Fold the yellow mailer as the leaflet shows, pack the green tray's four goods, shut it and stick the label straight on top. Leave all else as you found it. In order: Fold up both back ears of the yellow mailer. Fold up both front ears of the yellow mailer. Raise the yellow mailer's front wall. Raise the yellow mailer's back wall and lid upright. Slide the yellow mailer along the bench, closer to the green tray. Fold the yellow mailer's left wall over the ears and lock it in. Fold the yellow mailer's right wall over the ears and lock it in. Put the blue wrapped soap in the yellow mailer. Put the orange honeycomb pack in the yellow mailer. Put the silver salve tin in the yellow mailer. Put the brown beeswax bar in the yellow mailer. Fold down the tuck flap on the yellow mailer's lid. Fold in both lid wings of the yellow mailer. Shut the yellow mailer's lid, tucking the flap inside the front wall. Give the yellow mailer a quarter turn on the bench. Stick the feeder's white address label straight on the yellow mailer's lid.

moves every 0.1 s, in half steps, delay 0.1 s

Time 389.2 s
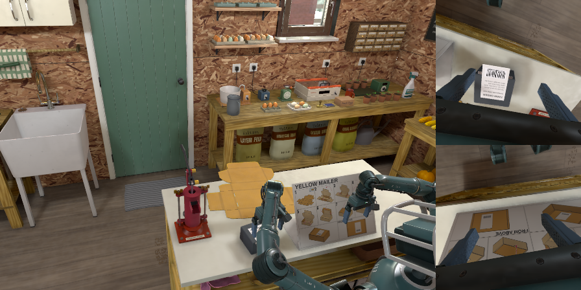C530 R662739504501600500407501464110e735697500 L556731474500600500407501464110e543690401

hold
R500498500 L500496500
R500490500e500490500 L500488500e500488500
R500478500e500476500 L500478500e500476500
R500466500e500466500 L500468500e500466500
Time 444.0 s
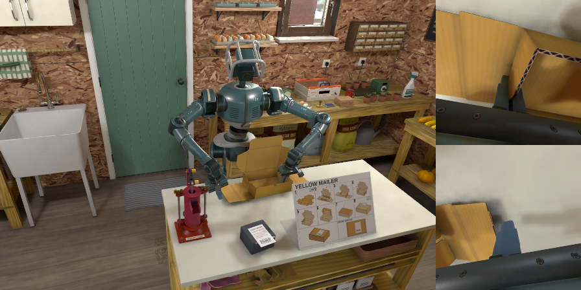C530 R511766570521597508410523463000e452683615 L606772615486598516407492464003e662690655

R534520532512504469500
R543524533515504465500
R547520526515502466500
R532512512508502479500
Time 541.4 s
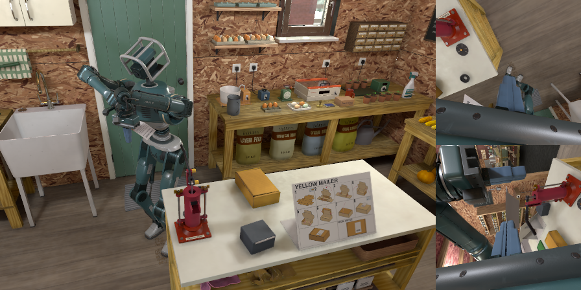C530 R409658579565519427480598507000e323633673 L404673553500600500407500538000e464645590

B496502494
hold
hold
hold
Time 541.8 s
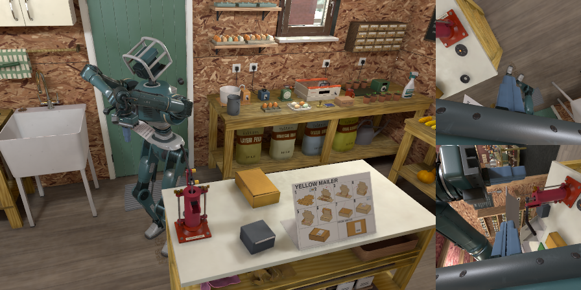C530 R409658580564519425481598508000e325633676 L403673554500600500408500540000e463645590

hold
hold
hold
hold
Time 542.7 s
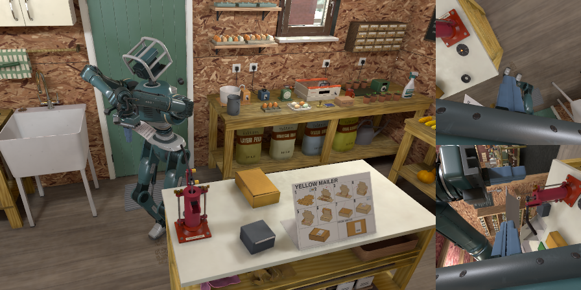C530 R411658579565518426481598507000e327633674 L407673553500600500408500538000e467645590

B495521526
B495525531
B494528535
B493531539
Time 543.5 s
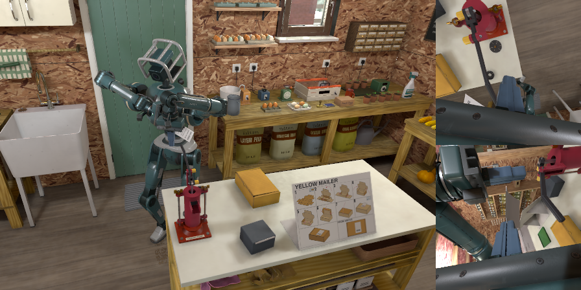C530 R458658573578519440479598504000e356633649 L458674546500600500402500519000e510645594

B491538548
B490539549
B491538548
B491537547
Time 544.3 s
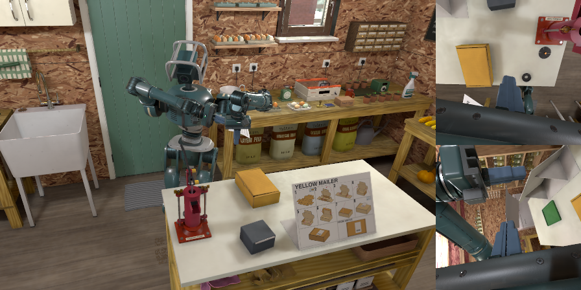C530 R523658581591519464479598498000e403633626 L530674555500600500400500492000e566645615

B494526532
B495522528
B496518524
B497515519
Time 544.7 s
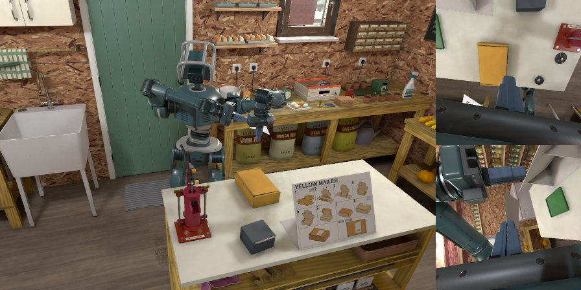C530 R545658587595519473479598496000e422633621 L555674563500600500402500482000e585645626

B498510512
B499506507
hold
hold
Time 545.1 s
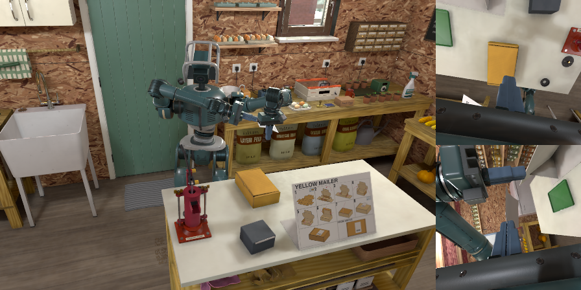C530 R554658591596519477480598495000e429633619 L565674567500600500402500478000e592645631

hold
hold
hold
R502554499500498500500 L505544496500498500500
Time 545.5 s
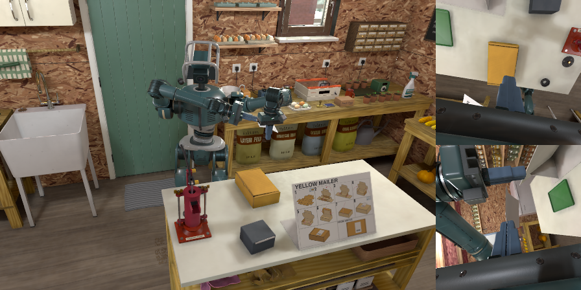C530 R554658591596519477480598495000e429633619 L565674567500600500402500478000e592645631

R502606499500496500500 L509590493500494500500
R504634499500494500500 L512614490500494500500
R504630499500494500500 L510610491500494500500e523538508
R501630504500494500500 L509606495500494500500e518534505
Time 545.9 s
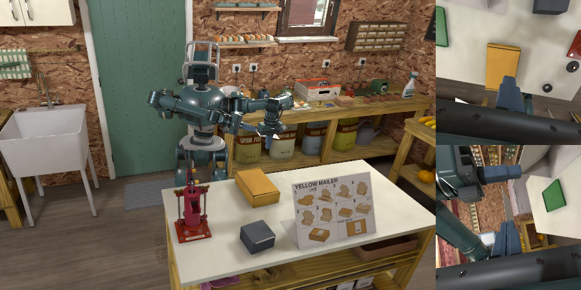C530 R554676591596518480480598494000e429647611 L567689566500600500403500475000e597652632

R501628504500494500500 L509606495500494500500e515536502
R502626499500494500500 L510608493500492500500e512536499
R504630499500494500500 L512610492500492500500e510536497
R502628501500494500500 L510606493500494500500e507538496
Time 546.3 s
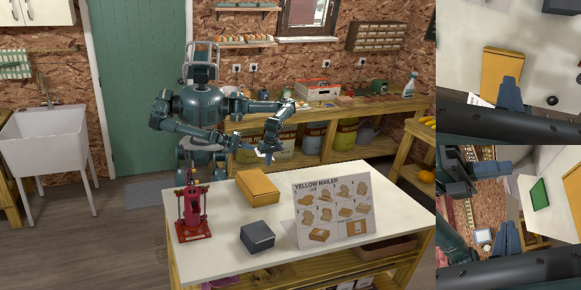C530 R555703591597518484481598493000e429674604 L569712564500600500405500470000e600660632

R502618501501494502500 L509598493498494501500e505534495
R500576500 L505562496
R501528502 L502522499
L500500500500500500500
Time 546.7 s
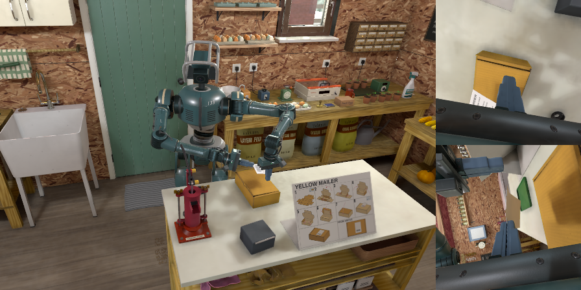C530 R555727591597519488480598493000e429699607 L570731563500600500406500466000e601666631

hold
hold
R500536500500502500500 L492502521
R498570501500504500500 L484506544
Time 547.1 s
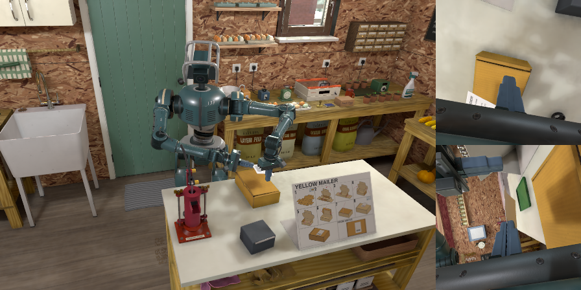C530 R555727591597519488480598493000e429699607 L570731563500600500406500466000e601666631

R494576500 L481510556
R486560496 L482512553
R481556493 L483518549
R481554491 L484524546
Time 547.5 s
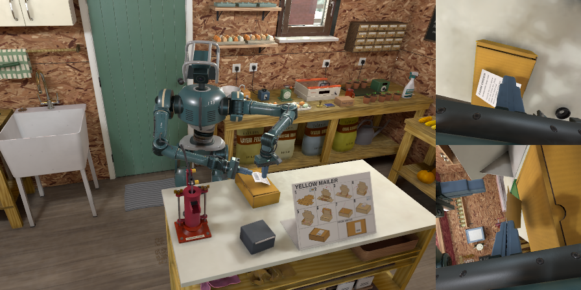C530 R554741591597519486480598493000e429714613 L567733573500600500406500466000e605668637

R484550494 L485534544
R489540497 L486538539
R493524498 L487540535e508506514
L488538532
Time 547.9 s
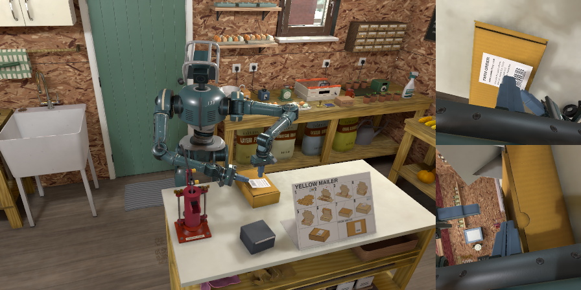C530 R551751590597519486480598493000e427725619 L564740583500600500406500466000e608671641

L493524519
L498510507
hold
hold
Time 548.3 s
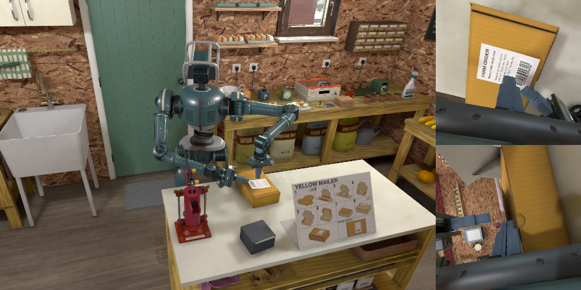C530 R550752590597518486481598493000e427726620 L562745587500600500406500466000e609671643

L523516508
L549532517
L560540522
L556540519
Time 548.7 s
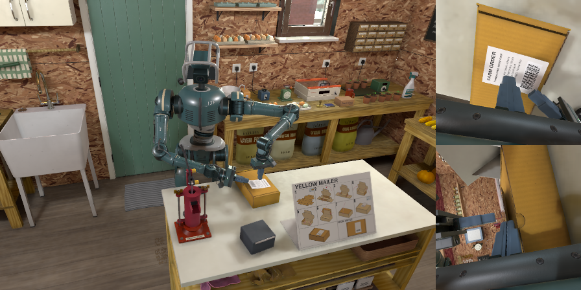C530 R550752590597518486481598493000e427726620 L567748589500600500406500466000e611673646

L534538511
L511530503
L500506500
L498490499
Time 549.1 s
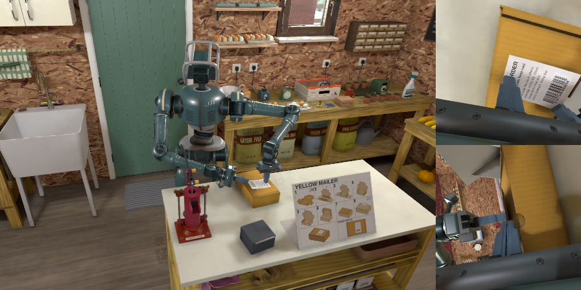C530 R550752590597518486480598493000e427726620 L574755592500600500406500466000e613676651

L479488492
L461494488
L468514490
L490524495e493498483
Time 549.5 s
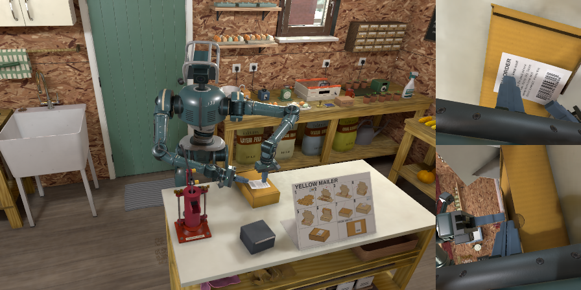C530 R550752590597519486480598493000e427726620 L570754590500600500406500466000e612675648

L500506500e496494493
R502502499500500500513 L498490499
R502500499 L481488491
R500498500 L465494485
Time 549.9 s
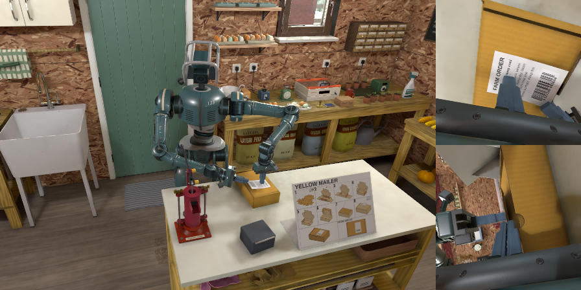C530 R550752590597519486480598493004e427726620 L569755590500600500406500466000e611675646

R498502499 L472514489
R498500499 L488526495
R498498499 L500520500
R492496500
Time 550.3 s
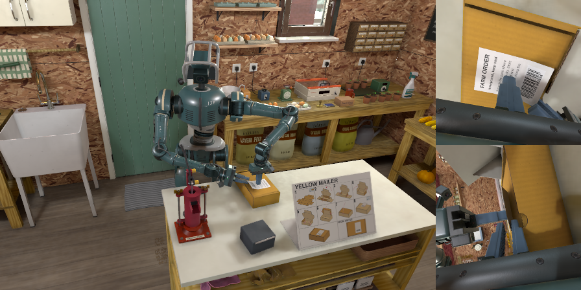C530 R550751590597519486480598493013e427725619 L564755588500600500406500466000e609674642

R459488501500500500503 L500502500
R423474508500500500527 L498490499
R412454511 L479488493
R422440512 L463494488
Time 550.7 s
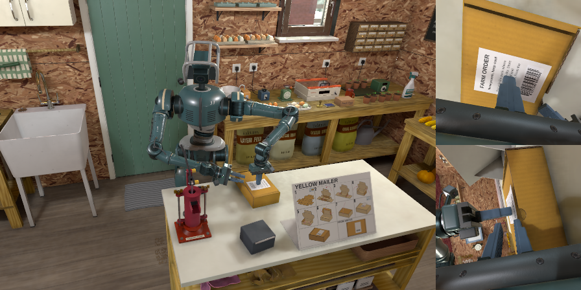C530 R542748591597519486480598493025e417722617 L563755588500600500406500466000e608674642

R454458507 L472514489
R486484502 L490524495
L500506500
L498490499
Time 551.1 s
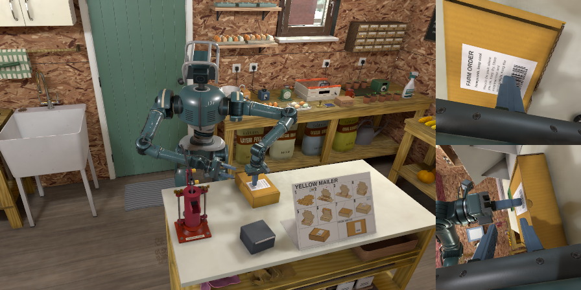C530 R531740592597519486480598493040e406713615 L558756586500600500406500467000e606674637

L479488493e489488484
L463494488
L472514489
L490526495
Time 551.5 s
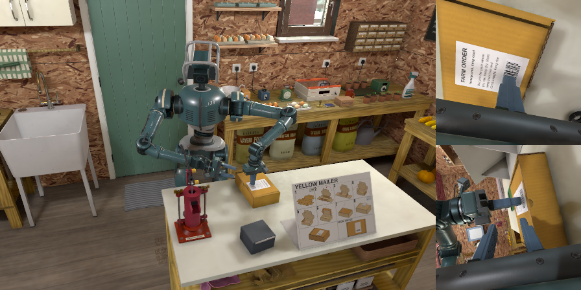C530 R531740592597519486480598493040e406713615 L554754585500600500406500467000e604673634

L500520500
hold
hold
hold
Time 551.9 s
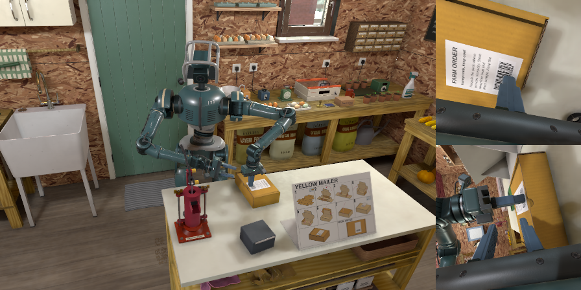C530 R531740593597519486480598492040e406713615 L553756584500600500406500466000e603673632

hold
R501502496
hold
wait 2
L513478496500500500517
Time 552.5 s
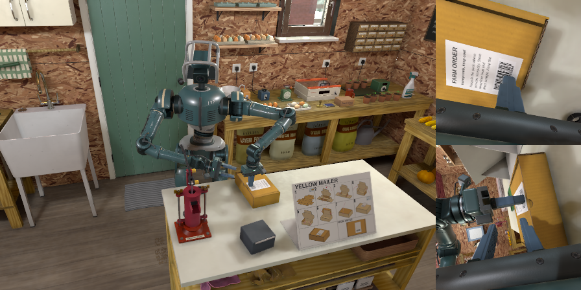C530 R531740592597519486480598492040e406713615 L553756584500600500406500466000e603673632

L529438492500500500540
L544412487498502501540
L551418488500502500538
L537450490
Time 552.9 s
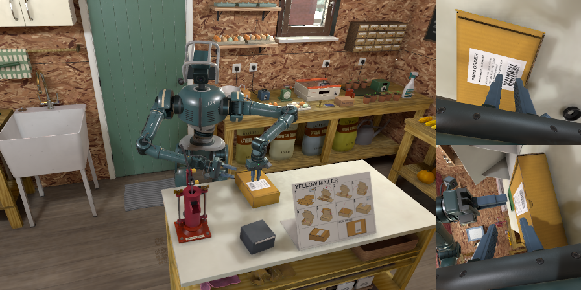C530 R531740592597519486480598493040e406713615 L560743582500600499406500467025e606671637

L513484494
hold
hold
hold
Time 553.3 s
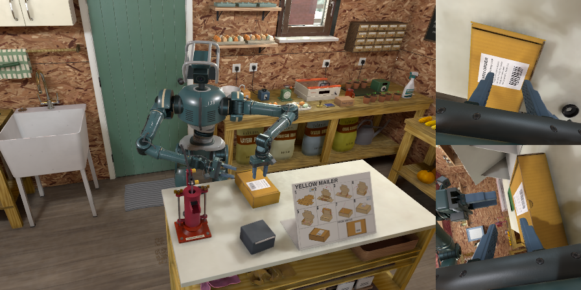C530 R531740592597519486480598493040e406713615 L563739581500600500406500467050e607670640

hold
hold
hold
hold
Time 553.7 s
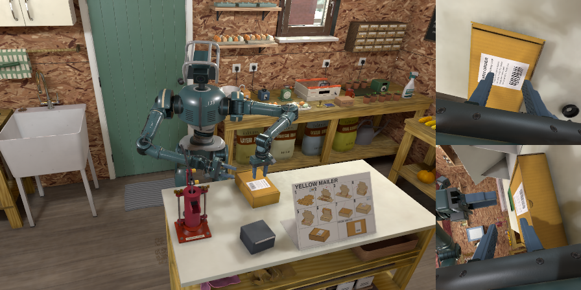C530 R531740592597519486480598493040e406713615 L563739581500600500406500467050e607670639

hold
hold
hold
hold
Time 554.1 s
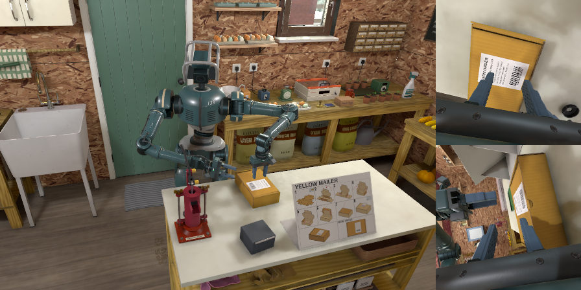C530 R531740592597519486480598493040e406713615 L563739581500600500406500467050e607670639

done
